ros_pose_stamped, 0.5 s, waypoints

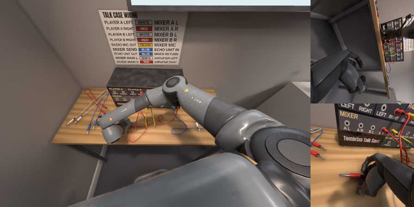R 477 105 798, 24 30 -92, 65 -75 -7, 12, tips 17 25 107, 26 65 108, 6 44 74, -13 40 66. L 85 146 736, 21 -96 19, -87 -9 49, 12, tips 17 -26 108, 26 -66 109, 6 -44 75, -13 -40 66. Base. Head -16 52. Camera 122 -21 1439, 59 -17 -79, -28 -96 0
right_pose: {position: {x: 0.4774, y: 0.1045, z: 0.7984}, orientation: {x: -0.921, y: -0.337, z: -0.166, w: 0.100}}
right_gripper: {position: 0.0124}
right_thumb: {thumb_x: 0.0174, thumb_y: 0.0255, thumb_z: 0.1069}
right_index: {index_x: 0.0256, index_y: 0.0647, index_z: 0.1075}
right_middle: {middle_x: 0.0056, middle_y: 0.0440, middle_z: 0.0737}
right_ring: {ring_x: -0.0131, ring_y: 0.0404, ring_z: 0.0656}
left_pose: {position: {x: 0.0850, y: 0.1460, z: 0.7360}, orientation: {x: 0.580, y: -0.258, z: 0.456, w: 0.623}}
left_gripper: {position: 0.0123}
left_thumb: {thumb_x: 0.0175, thumb_y: -0.0260, thumb_z: 0.1080}
left_index: {index_x: 0.0257, index_y: -0.0659, index_z: 0.1091}
left_middle: {middle_x: 0.0056, middle_y: -0.0438, middle_z: 0.0747}
left_ring: {ring_x: -0.0131, ring_y: -0.0400, ring_z: 0.0665}
base: {forward: 0.0000, left: 0.0000, turn_left: 0.000}
head: {pan: -0.286, tilt: 0.909}

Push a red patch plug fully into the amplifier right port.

right_pose: {position: {x: 0.4777, y: 0.1044, z: 0.7985}, orientation: {x: -0.921, y: -0.337, z: -0.166, w: 0.100}}
right_gripper: {position: 0.0119}
right_thumb: {thumb_x: 0.0170, thumb_y: 0.0267, thumb_z: 0.1079}
right_index: {index_x: 0.0251, index_y: 0.0660, index_z: 0.1092}
right_middle: {middle_x: 0.0056, middle_y: 0.0440, middle_z: 0.0751}
right_ring: {ring_x: -0.0132, ring_y: 0.0405, ring_z: 0.0670}
left_pose: {position: {x: 0.0848, y: 0.1460, z: 0.7362}, orientation: {x: 0.580, y: -0.258, z: 0.456, w: 0.623}}
left_gripper: {position: 0.0124}
left_thumb: {thumb_x: 0.0174, thumb_y: -0.0261, thumb_z: 0.1080}
left_index: {index_x: 0.0258, index_y: -0.0659, index_z: 0.1091}
left_middle: {middle_x: 0.0056, middle_y: -0.0442, middle_z: 0.0751}
left_ring: {ring_x: -0.0133, ring_y: -0.0400, ring_z: 0.0666}
